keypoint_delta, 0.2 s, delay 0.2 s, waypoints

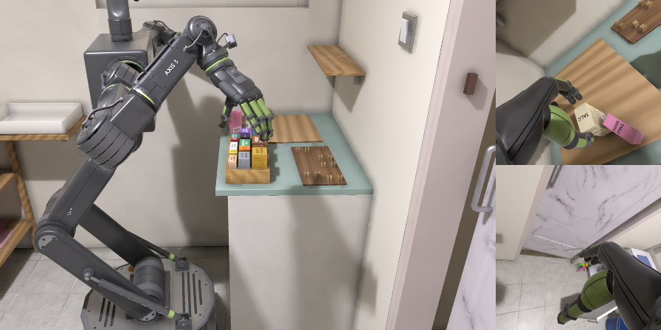R -6 364 905, 0 100 -1, 87 0 -49, 96, tips 15 -12 123, 21 106 124, 4 106 125, -13 107 122, -28 104 102. L -12 586 1735, 0 100 0, -100 0 -6, 61, tips 15 -9 125, 23 -84 125, 6 -85 125, -10 -40 66, -22 -39 60. Base. Camera 708, 0 45 89, 100 0 0

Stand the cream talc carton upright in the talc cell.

R500500500500501499501500501t500500500 L497518500506500500498500500t500500500i499501500m500500500r500500500l501501500 B500500500
